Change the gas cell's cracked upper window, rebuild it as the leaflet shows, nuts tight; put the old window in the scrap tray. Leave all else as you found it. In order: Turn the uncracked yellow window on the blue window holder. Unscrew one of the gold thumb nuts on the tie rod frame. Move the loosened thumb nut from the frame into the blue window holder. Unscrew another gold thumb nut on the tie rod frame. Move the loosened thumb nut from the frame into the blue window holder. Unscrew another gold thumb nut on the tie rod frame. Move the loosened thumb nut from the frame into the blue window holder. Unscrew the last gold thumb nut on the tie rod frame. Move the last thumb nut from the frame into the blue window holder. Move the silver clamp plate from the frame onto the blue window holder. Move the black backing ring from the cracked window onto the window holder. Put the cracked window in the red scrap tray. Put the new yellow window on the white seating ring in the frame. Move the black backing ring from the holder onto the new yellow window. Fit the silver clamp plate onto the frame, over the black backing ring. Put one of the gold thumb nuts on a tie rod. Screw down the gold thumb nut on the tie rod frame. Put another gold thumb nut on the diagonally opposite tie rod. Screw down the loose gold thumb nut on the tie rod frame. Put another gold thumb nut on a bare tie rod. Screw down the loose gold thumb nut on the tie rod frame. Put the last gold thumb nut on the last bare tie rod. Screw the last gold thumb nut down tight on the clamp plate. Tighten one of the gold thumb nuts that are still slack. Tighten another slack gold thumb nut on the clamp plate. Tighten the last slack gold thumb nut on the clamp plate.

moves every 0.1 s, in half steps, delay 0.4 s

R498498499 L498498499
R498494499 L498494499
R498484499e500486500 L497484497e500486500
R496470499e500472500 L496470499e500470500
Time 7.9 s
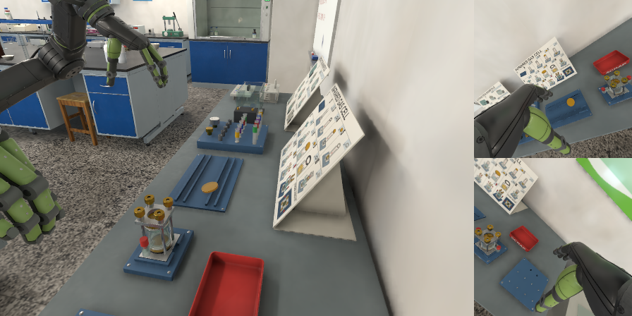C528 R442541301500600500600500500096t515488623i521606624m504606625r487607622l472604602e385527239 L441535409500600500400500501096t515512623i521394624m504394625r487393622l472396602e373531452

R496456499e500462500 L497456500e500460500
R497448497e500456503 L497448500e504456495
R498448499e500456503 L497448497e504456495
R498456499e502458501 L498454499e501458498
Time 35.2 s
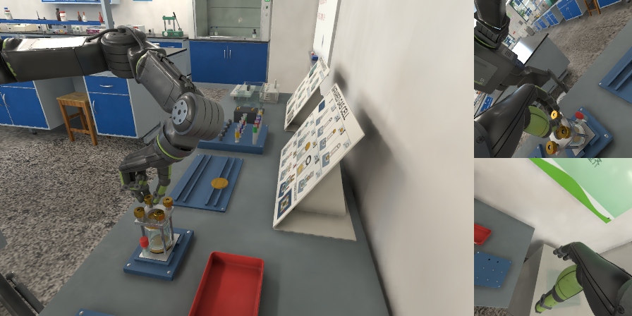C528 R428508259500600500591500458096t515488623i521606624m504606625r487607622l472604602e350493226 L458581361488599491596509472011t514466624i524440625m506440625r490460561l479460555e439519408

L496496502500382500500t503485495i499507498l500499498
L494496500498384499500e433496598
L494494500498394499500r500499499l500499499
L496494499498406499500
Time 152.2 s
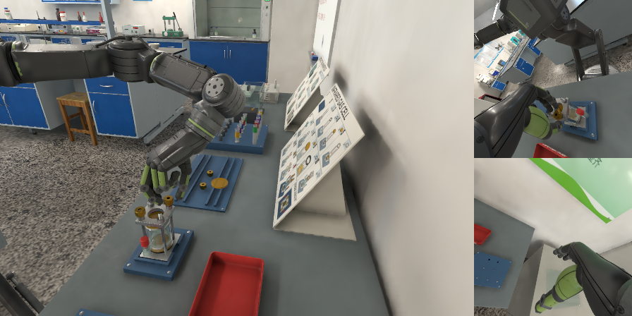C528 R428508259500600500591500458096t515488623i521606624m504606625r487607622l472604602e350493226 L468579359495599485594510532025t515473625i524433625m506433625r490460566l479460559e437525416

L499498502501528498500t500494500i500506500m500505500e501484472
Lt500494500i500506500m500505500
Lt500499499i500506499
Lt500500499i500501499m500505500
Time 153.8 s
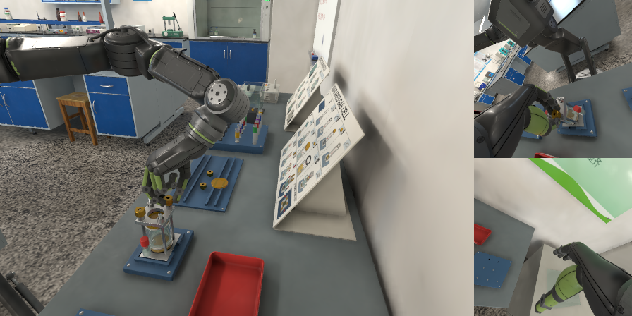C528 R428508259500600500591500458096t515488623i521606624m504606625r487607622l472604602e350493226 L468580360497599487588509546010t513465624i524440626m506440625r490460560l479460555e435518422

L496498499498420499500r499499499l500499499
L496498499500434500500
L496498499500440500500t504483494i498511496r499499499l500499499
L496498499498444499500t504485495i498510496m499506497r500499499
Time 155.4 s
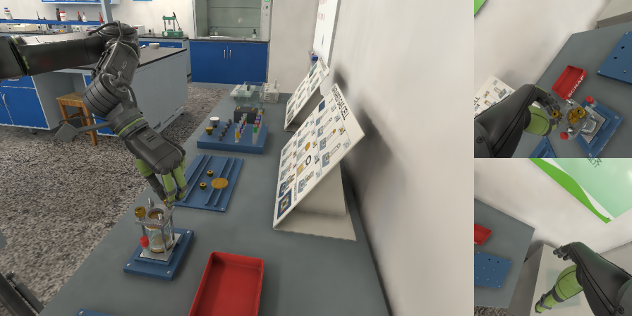C528 R428508259500600500591500458096t515488623i521606624m504606625r487607622l472604602e350493226 L467580360510599507405507532010t515465625i525440626m506441625r490457556l478458551e427518436

L500500500503388503500e524462386
L502498501503388503500e512450394
L500498503504388501500e503458408
L502498504503388500500e500478423
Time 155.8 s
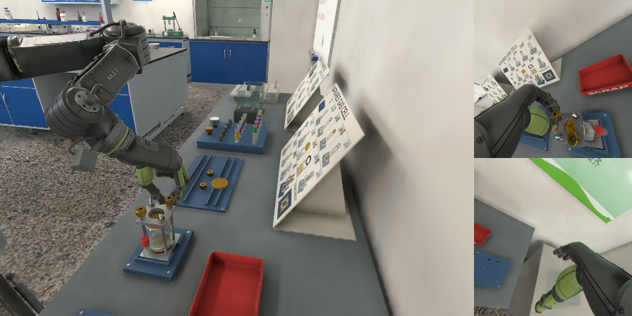C528 R428508259500600500591500458096t515488623i521606624m504606625r487607622l472604602e350493226 L467580359502599513413508451010t514465625i525440626m506441625r490457556l478458551e438516412

L503496503500410500500e499490446
L500494503499444502500
L499492504499472502500
L499490502
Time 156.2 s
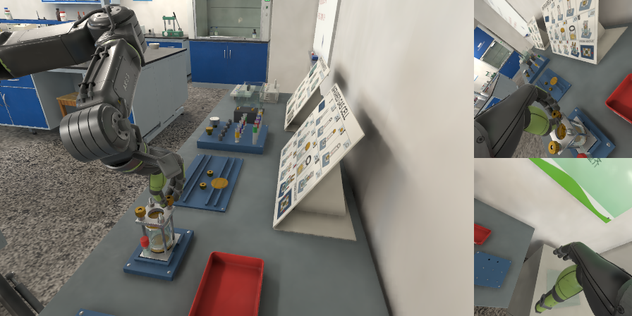C528 R428508258500600500591500458096t515488623i521606624m504606625r487607622l472604602e350493226 L467580359491599511478509403010t515465625i525440626m506441625r490457556l478458551e440508393

L499490502
hold
Lt504487496i498508498m500503499
hold
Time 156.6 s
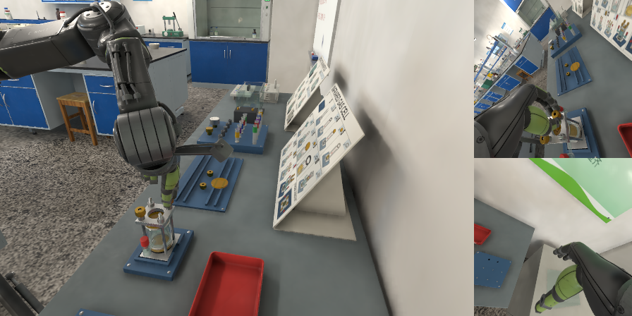C528 R428508259500600500591500458096t515488623i521606624m504606625r487607622l472604602e350493226 L468579359487599507515508401010t515465625i524440626m506441625r490457556l478458551e440508390

Lt503486496i498509497
hold
hold
hold
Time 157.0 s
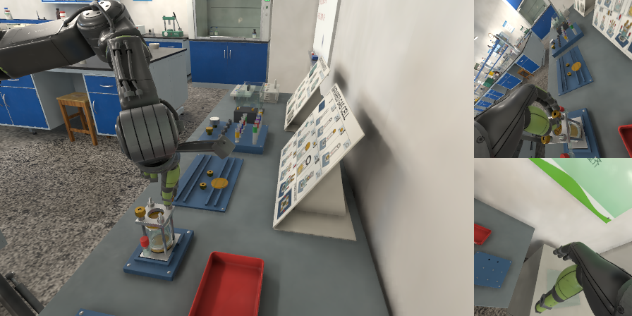C528 R428508259500600500591500458096t515488623i521606624m504606625r487607622l472604602e350493226 L468579359487599507514508401010t516466625i525440626m506441625r490457556l478458551e440508390

L497498503
hold
Lt501486496
hold
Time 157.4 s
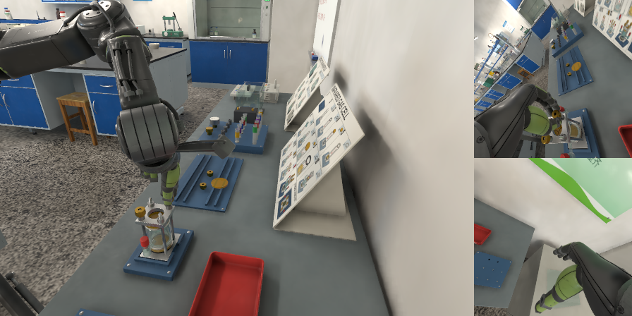C528 R428508259500600500591500458096t515488623i521606624m504606625r487607622l472604602e350493226 L468579359487599506514508401010t516466625i525440626m506441625r490457556l478458551e440508390

hold
L499486504
L499476507500508500500e496480502
L500468524500536500500
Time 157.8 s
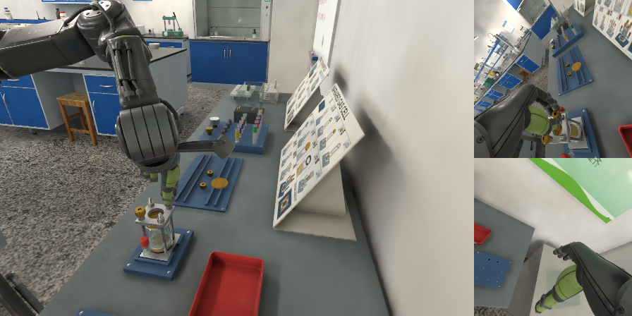C528 R428508259500600500591500458096t515488623i521606624m504606625r487607622l472604602e350493226 L467579359487599506514508401010t516466625i525440626m506441625r490457556l478458551e440507390

L503466545500564500500
L507474572500590500500t502485495m500504498
L508486594500606500500t502484495i498510497e464472633
L510500601500610500500t502482493i497511496m500505497e448494658
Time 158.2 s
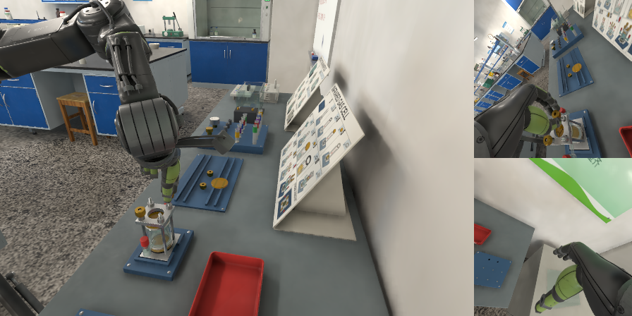C528 R428508259500600500591500458096t515488623i521606624m504606625r487607622l472604602e350493226 L468575360488599507509508401010t516466625i525440626m506441625r490457556l478458551e439503393

L510514599498610499500t502482493i497512496m500506497e429526671
L509530584498604499500
L508544570501596498500
L507554559501592498500
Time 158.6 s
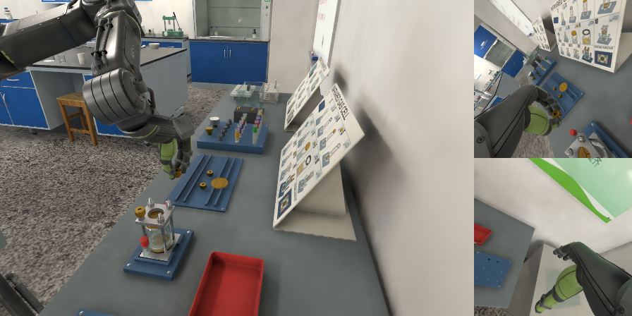C528 R428508259500600500591500458096t515488623i521606624m504606625r487607622l472604602e350493226 L469571375494599513451508413010t516465625i525440626m506441625r490457556l478458551e434498412

L508560546500588500500
L507564541500584500500
Re503500503 L505556534498572499500e435552536
L503544524498556499500e465514520
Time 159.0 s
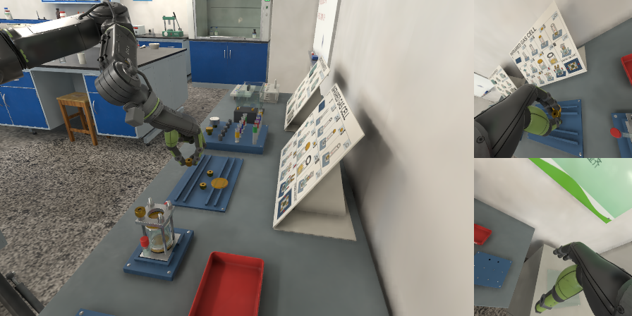C528 R428508259500600500591500458096t515488623i521606624m504606625r487607622l472604602e350493226 L472580395505599512402507482010t515465624i524439626m506441624r490457556l478458551e409516454

L503540518498550499500e484498510
L503534515498546499500e497496503
L501532514498544499500e507494498
L501532511498544499500
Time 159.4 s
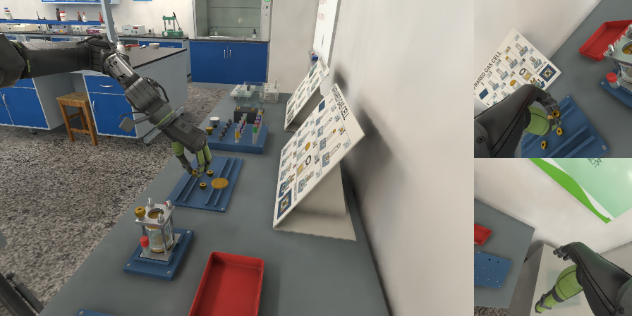C528 R428508259500600500591500458096t515488623i521606624m504606625r487607622l472604602e350493226 L474591401510599508406507533010t515465624i524439626m506441624r490457556l478458551e396528462

L502530507501542498500
L500530506501540498500
L500526503498538499500t502488496i498509497m500504499
L497520500498524499500t500496499i499503499m500501499
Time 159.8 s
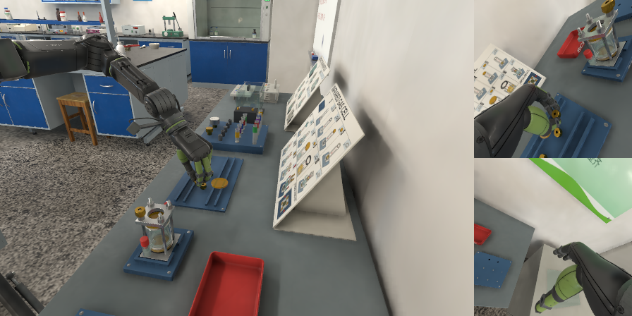C528 R428508259500600500591500458096t515488623i521606624m504606625r487607622l472604602e350493226 L474600405512599502426508567010t515465624i524439626m506441624r490457556l478458551e395527462

L497512497498510499500t500501500i500499500m500499500
L496506499500504500500t500503500i500496500m500497500
Lt500505500i500494500m500495500
Lt500509499i499492499m500491500r500500503l500500503
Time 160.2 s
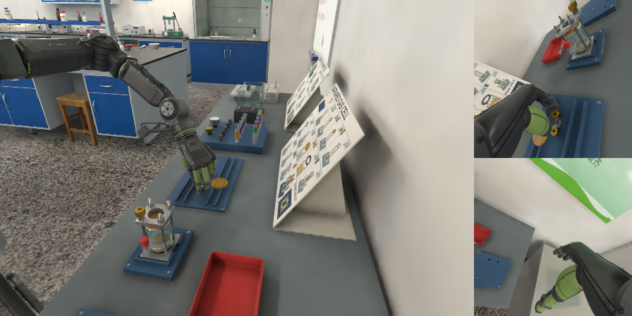C528 R428508259500600500591500458096t515488623i521606624m504606625r487607622l472604602e350493226 L475607406513599498446508584010t515465624i524439626m506441624r490457556l478458551e399526460

Lt500509499i499495499r500501504l501502505
Lt500508500i500499500m500498501r500504505l501503506
Lr500502505l500501503
L497496497i500502500r500500504l500500502
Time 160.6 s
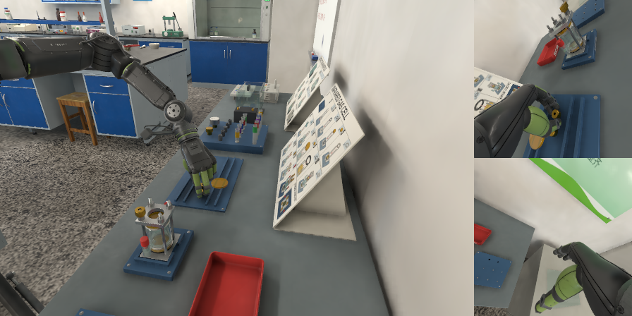C528 R428508259500600500591500458096t515488623i521606624m504606625r487607622l472604602e350493226 L475609406513599497450509586018t515469624i524434626m506436624r490457556l478458551e401526460

Lr500499503l500501502
Lt501501501r500500502l501501503
Lt501500501r500500502l500500501
Lt501499501r500501501l500500501
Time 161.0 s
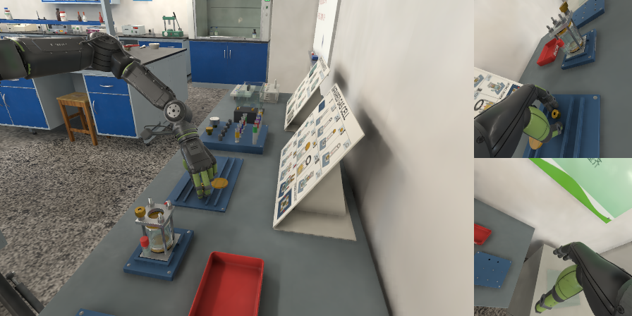C528 R428508259500600500591500458096t515488623i521606624m504606625r487607622l472604602e350493226 L475609406513599497450509586029t515476624i524432626m506432625r490460562l478460557e401526460

hold
L497486497t501496499i500502499m500502499
L497466497500502500500t500497499i500501500m500501500
L495440493500520500500
L495418485500546500500
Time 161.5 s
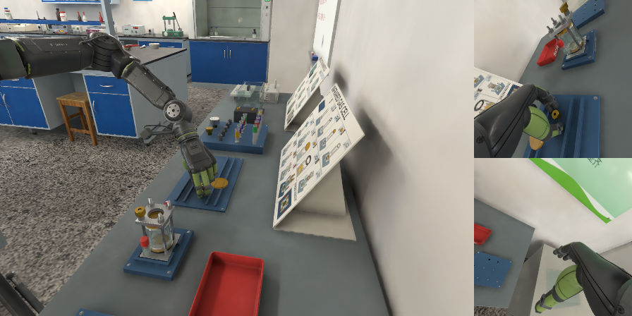C528 R428508259500600500591500458096t515488623i521606624m504606625r487607622l472604602e350493226 L475608406513599498450509586029t515476625i524433625m506433625r490460566l478461559e401526460

L491402471500574500500
L488392458500598500500
L483398440500612500500
L476410421500616500500
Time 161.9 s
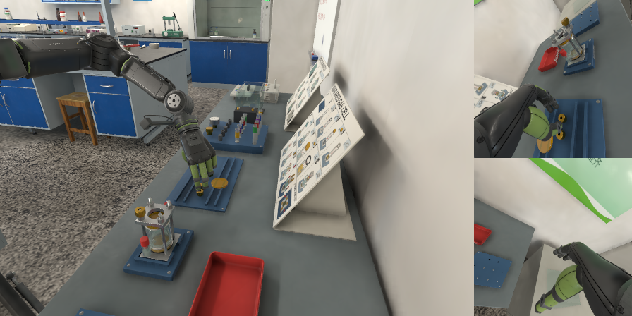C528 R428508259500600500591500458096t515488623i521606624m504606625r487607622l472604602e350493226 L474597405513599495465509593025t515473624i524434625m506434625r490460566l478461559e400526460

L468432406500616500500
L460454394499618502500
L456476388500618503500e590480366
L453492383502618501500e576480354
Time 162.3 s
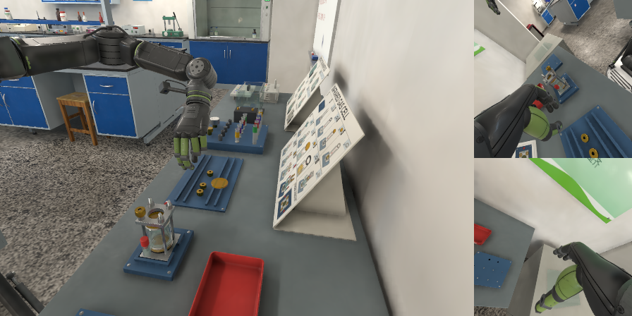C528 R428508259500600500591500458096t515488623i521606624m504606625r487607622l472604602e350493226 L471576392507599487542509590025t515473624i524434625m506434625r490460566l478461559e415520449

L456504388500614500500e560490351
L459514401500608500500e543498355
L468522424500590500500
L477528453500562500500
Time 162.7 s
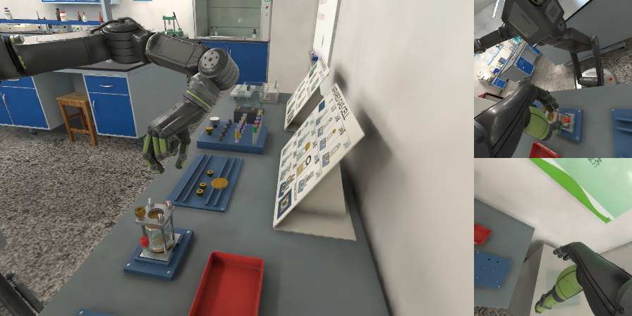C528 R428508259500600500591500458096t515488623i521606624m504606625r487607622l472604602e350493226 L463570368494599487597509524025t515473624i524434625m506434625r490460566l478461559e434515423

L489522480500534500500
L495510496
hold
hold
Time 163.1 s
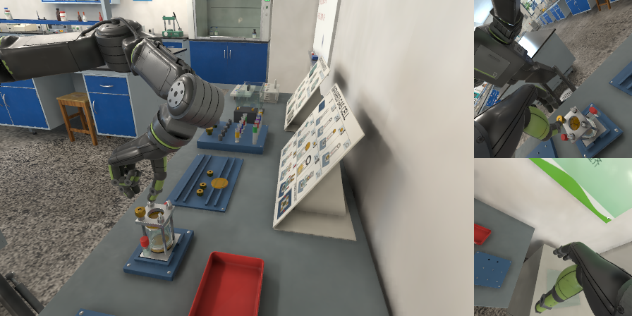C528 R428508258500600500591500458096t515488623i521606624m504606625r487607622l472604602e350493226 L457574352487599493592509463025t515473624i524434625m506434625r490460566l478461559e440515402

hold
L498498499500500500500
L497500500
L497508500
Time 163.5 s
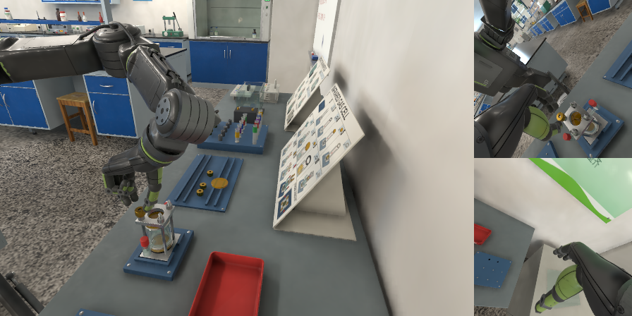C528 R428508259500600500591500458096t515488623i521606624m504606625r487607622l472604602e350493226 L456576351487599494588509454025t515473624i524434625m506434625r490460566l478461559e441517397

L497516503t500496500i500505500m500505500
L497518503
L497514500i500506500m500505500
L497506500t500497501i500506500m500505500
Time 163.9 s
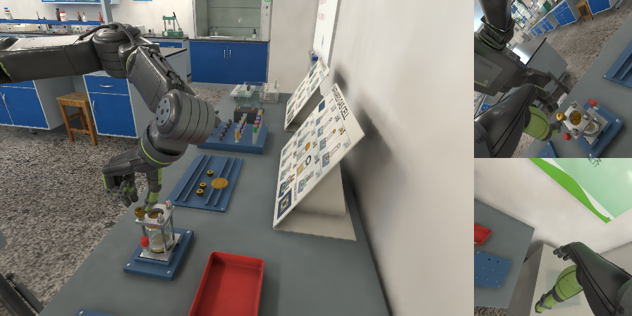C528 R428508259500600500591500458096t515488623i521606624m504606625r487607622l472604602e350493226 L456577351487599494588509454025t515473624i524434625m506434625r490460566l478461559e441517397

Lt500497501i500505500m500505500
Lt500496500i500500499
Lt500496499i499504499m500502499
L500500500500494500500t501489497i499507498m500505498r500499498l501500498
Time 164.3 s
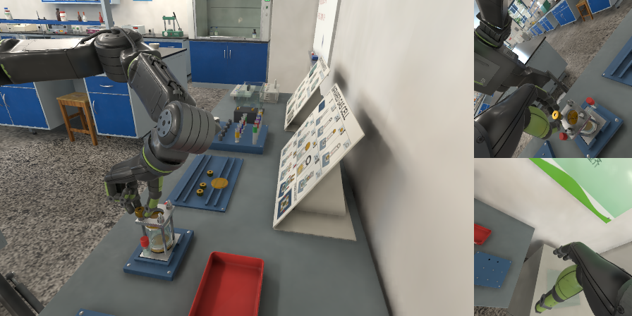C528 R428508259500600500591500458096t515488623i521606624m504606625r487607622l472604602e350493226 L456581351486599494588509454015t515469624i524439626m506439626r490460566l478461559e441519397

L499500502500472500500t501487496i499509498m499506497r500500497
L497498503500444500500t501488496r500500497l501499497e496500539
L497498503500414500500t502487496i498509497m499508496r500500497
L496498505500394500500t503486496r500500497l501500498e480502596
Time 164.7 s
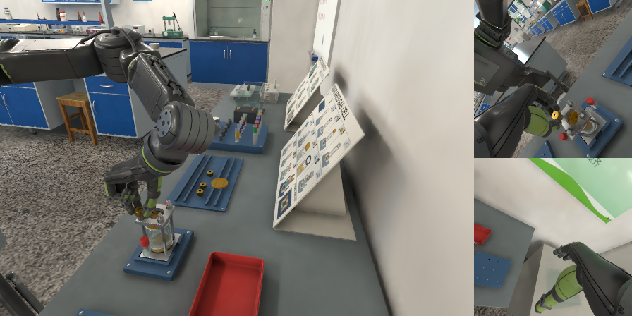C528 R428508259500600500591500458096t515488623i521606624m504606625r487607622l472604602e350493226 L456581351487599494589509456012t515468625i524440626m507441626r490460565l478461559e441519397

L496498505498384499500t504485495i497509496m500508496r500500497l500500498
L496498505498382499500t505484494i497510496r500500497l500500498e457496617
L496498505500382500500l500500498
L495498503500386500500t505485495r500499497l500499498e445492598
